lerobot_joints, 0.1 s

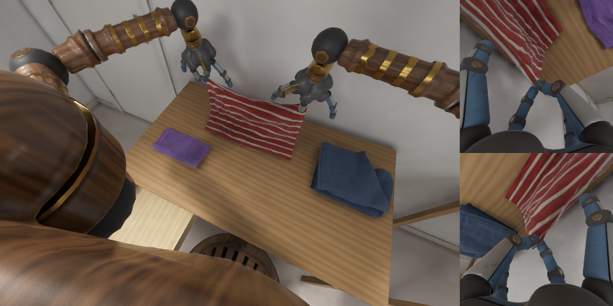R joints 23 88 -92 102 73 -86 79, 709 16 1039, 25 0 -97, 97 0 25, 0, tips 0 -4 176, 116 0 177, 0 10 180, -115 0 177. L joints 70 81 -88 105 74 -82 35, 710 443 1029, 26 -1 -97, -97 0 -26, 0, tips 0 8 180, 116 0 177, -3 -10 180, -115 0 177. Torso joints 367. Base. Head 26 59. Camera 99 32 1596, 46 22 -86, 43 -90 0
{"right_j1.pos": 23.4, "right_j2.pos": 87.8, "right_j3.pos": -91.8, "right_j4.pos": 101.5, "right_j5.pos": 72.9, "right_j6.pos": -85.8, "right_j7.pos": 78.7, "right_grip.pos": 0, "right_thumb_x.pos": 0.0, "right_thumb_y.pos": -3.8, "right_thumb_z.pos": 176.2, "right_index_x.pos": 115.6, "right_index_y.pos": 0.0, "right_index_z.pos": 176.9, "right_middle_x.pos": 0.4, "right_middle_y.pos": 9.6, "right_middle_z.pos": 179.8, "right_ring_x.pos": -115.3, "right_ring_y.pos": 0.2, "right_ring_z.pos": 176.9, "left_j1.pos": 70.2, "left_j2.pos": 81.5, "left_j3.pos": -87.8, "left_j4.pos": 105.4, "left_j5.pos": 73.8, "left_j6.pos": -81.6, "left_j7.pos": 34.8, "left_grip.pos": 0, "left_thumb_x.pos": 0.0, "left_thumb_y.pos": 8.3, "left_thumb_z.pos": 179.6, "left_index_x.pos": 115.8, "left_index_y.pos": 0.2, "left_index_z.pos": 177.1, "left_middle_x.pos": -2.6, "left_middle_y.pos": -10.1, "left_middle_z.pos": 179.6, "left_ring_x.pos": -115.4, "left_ring_y.pos": 0.1, "left_ring_z.pos": 177.2, "t1.pos": 367.2, "forward.pos": 0.0, "left.pos": 0.0, "turn_left.pos": 0.0, "pan.pos": 25.8, "tilt.pos": 59.0}

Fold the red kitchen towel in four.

{"right_j1.pos": 23.0, "right_j2.pos": 86.6, "right_j3.pos": -92.8, "right_j4.pos": 99.4, "right_j5.pos": 70.4, "right_j6.pos": -84.2, "right_j7.pos": 77.5, "right_grip.pos": 0, "right_thumb_x.pos": 0.0, "right_thumb_y.pos": 25.9, "right_thumb_z.pos": 151.5, "right_index_x.pos": 116.3, "right_index_y.pos": 0.0, "right_index_z.pos": 176.4, "right_middle_x.pos": 0.4, "right_middle_y.pos": -40.4, "right_middle_z.pos": 133.4, "right_ring_x.pos": -115.3, "right_ring_y.pos": 0.2, "right_ring_z.pos": 177.0, "left_j1.pos": 68.7, "left_j2.pos": 80.2, "left_j3.pos": -88.5, "left_j4.pos": 102.9, "left_j5.pos": 71.9, "left_j6.pos": -80.1, "left_j7.pos": 34.0, "left_grip.pos": 0, "left_thumb_x.pos": 0.0, "left_thumb_y.pos": -28.9, "left_thumb_z.pos": 150.0, "left_index_x.pos": 116.0, "left_index_y.pos": 0.2, "left_index_z.pos": 177.1, "left_middle_x.pos": -0.3, "left_middle_y.pos": 40.3, "left_middle_z.pos": 133.1, "left_ring_x.pos": -115.5, "left_ring_y.pos": 0.1, "left_ring_z.pos": 177.1, "t1.pos": 367.1, "forward.pos": 0.0, "left.pos": 0.0, "turn_left.pos": 0.0, "pan.pos": 25.7, "tilt.pos": 59.0}
